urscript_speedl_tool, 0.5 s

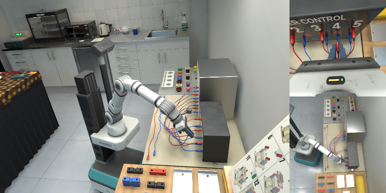R 179 792 923, 56 82 -9, -17 1 -99, 10. Base. Camera 909, -5 49 87, 99 11 0

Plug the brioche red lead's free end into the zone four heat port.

speedl(in_tool([0.010, 0.000, 0.009, 0.00, 0.01, 0.00]), a=5)
rq_move(255)
set_base([0.000, 0.000, 0.000])
